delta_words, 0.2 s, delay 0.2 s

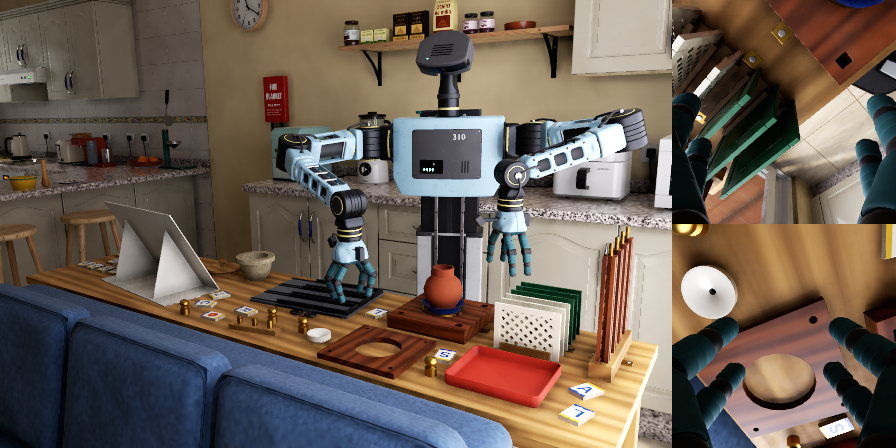R 26 450 1354, 1 100 1, 85 -1 53, 60, tips 19 -38 132, 19 38 131, -19 38 131, -19 -38 131. L 411 391 1370, 0 100 0, -17 0 99, 112, tips 19 64 131, 19 -64 131, -19 -64 132, -19 64 132. Base. Camera 556, -1 20 98, 100 2 0

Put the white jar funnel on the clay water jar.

R left 79 down 37 near 24 tipnear 1 ccw 7 tipleft 1 open 1t500500500i500500501m500500500r500499500 L right 0 close 1i500499500m500500500r500500500
